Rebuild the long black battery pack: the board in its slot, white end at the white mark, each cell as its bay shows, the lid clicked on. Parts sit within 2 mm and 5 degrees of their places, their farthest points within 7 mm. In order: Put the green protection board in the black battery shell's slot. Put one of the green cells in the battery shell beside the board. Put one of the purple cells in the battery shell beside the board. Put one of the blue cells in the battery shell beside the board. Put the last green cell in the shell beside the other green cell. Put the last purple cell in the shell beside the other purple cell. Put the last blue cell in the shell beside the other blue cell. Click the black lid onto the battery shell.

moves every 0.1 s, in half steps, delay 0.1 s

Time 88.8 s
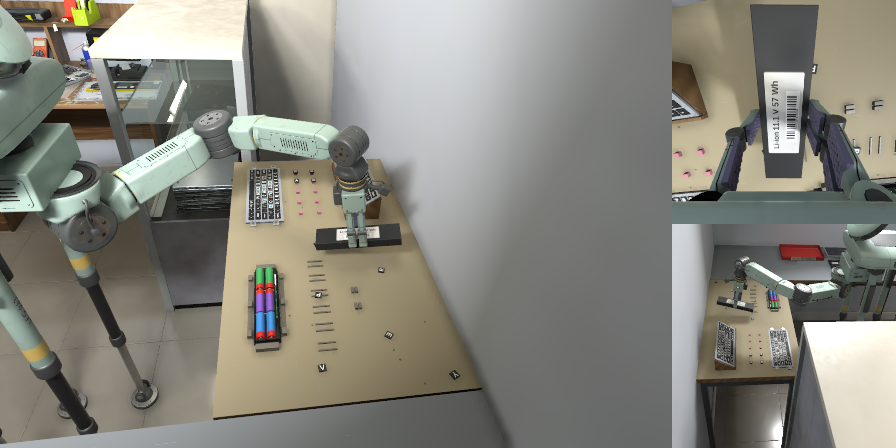C538 R521664451519598504493505400057e432620492

R403496410514570487500
R403502410514572494500
R406508411515572504500
R412514415515570513500
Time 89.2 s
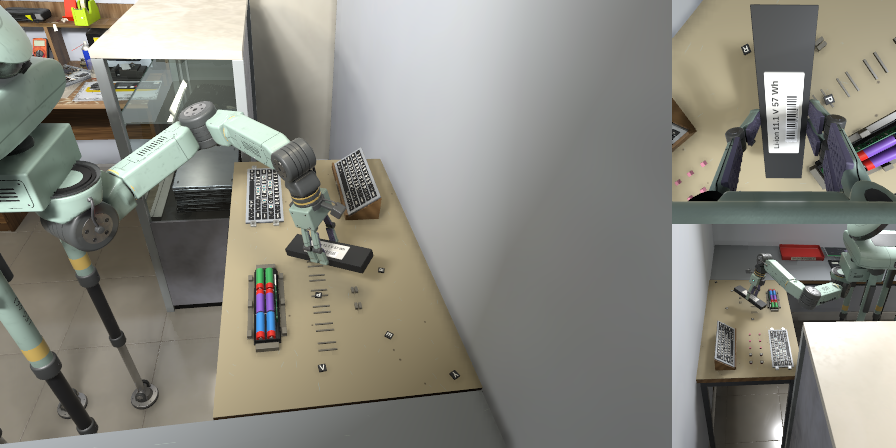C538 R501662433530595502448518417057e423619498

R427518428513570520500
R437520437512570524500
R452522449511564526500
R465524461508556525500
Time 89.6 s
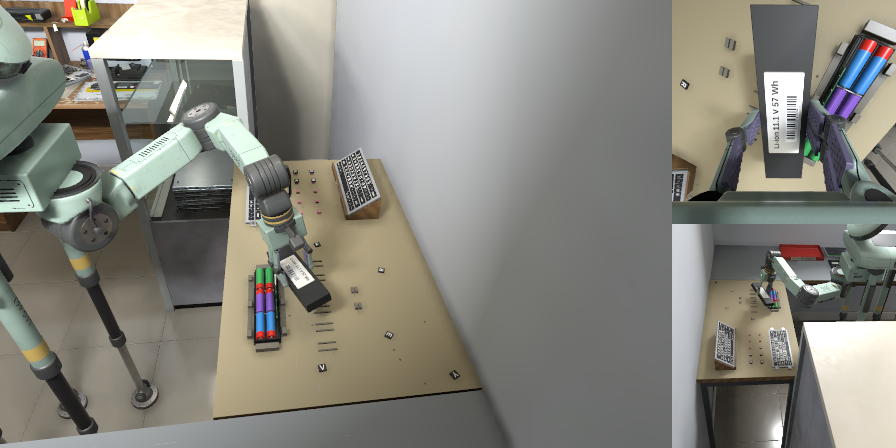C538 R485666418519598499413517454057e427618495

R480520476504540524500
R487516486502524521500
R496508493503512513500
hold
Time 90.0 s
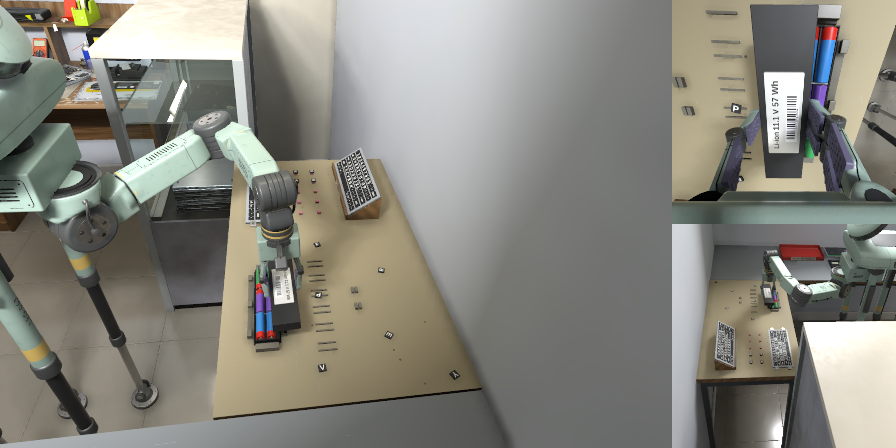C538 R479670412500600500401500485057e435621489

hold
hold
R492502500
R484502498
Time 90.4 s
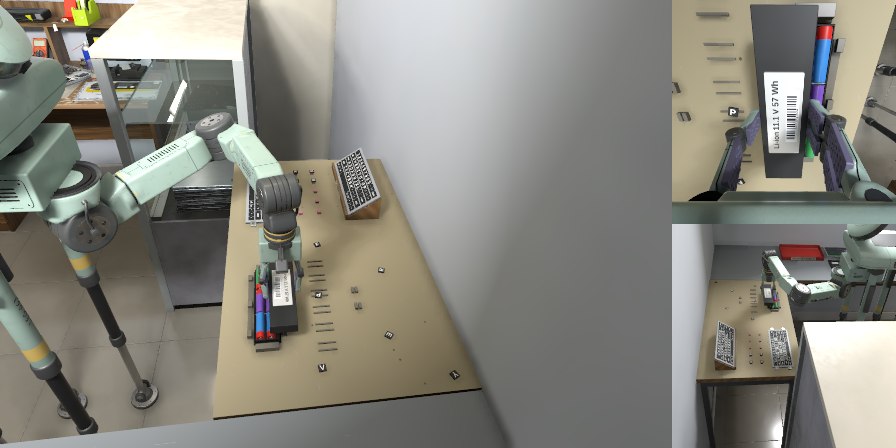C538 R480670412500600500401500486057e435621489

R472504496
R466506495
R468508495500498500500
R474508495
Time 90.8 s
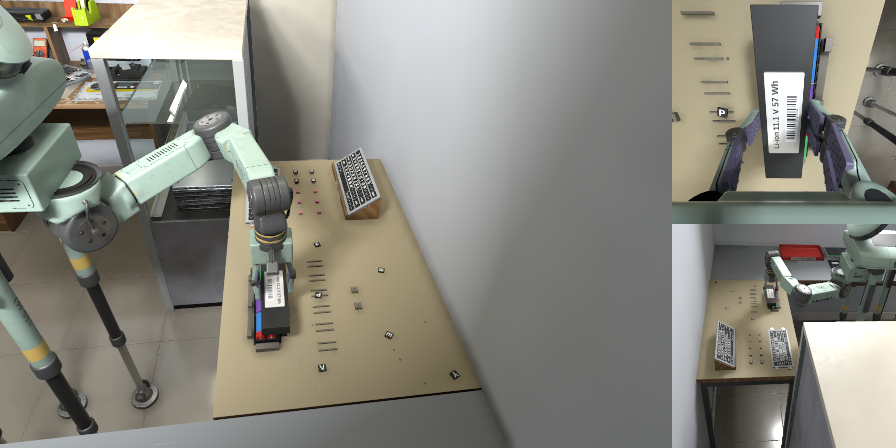C538 R474671411500600500401500486057e433621490

R484510498
R492512498
R498516499
R500518500
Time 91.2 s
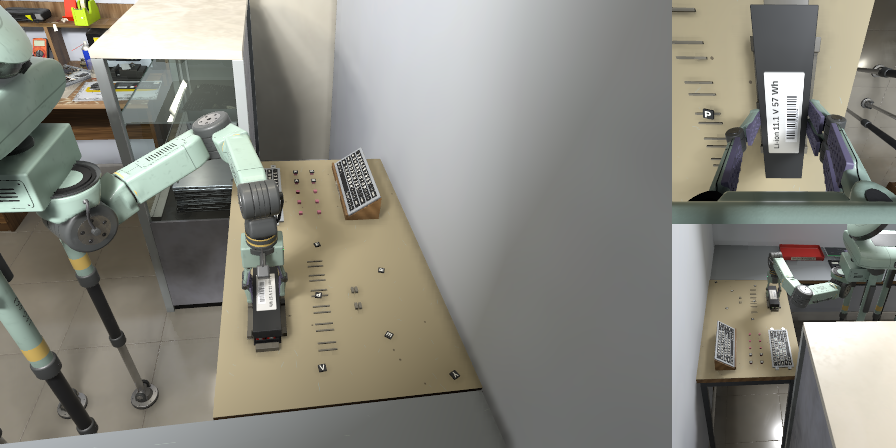C538 R471673410500600500401500485057e433622491

R500518500
R500516500e501516504
R500514500
R500512500
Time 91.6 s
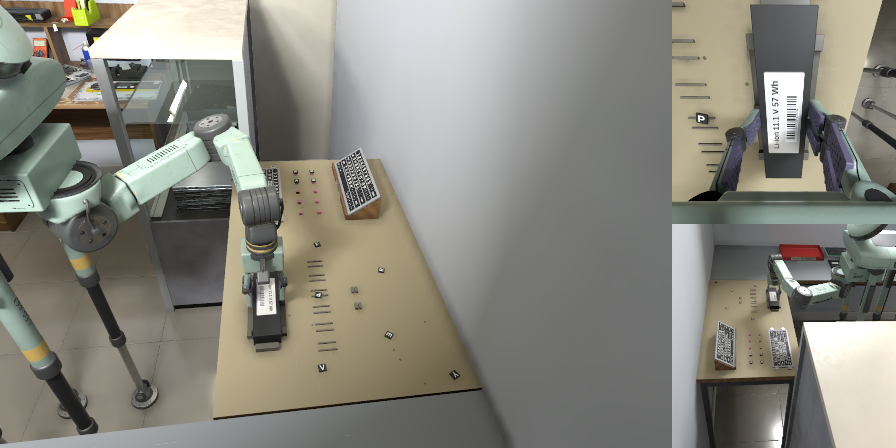C538 R471677410500600500401500485057e433624492

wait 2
R500508500
R500512500
R500516500
R500520500
R500524500
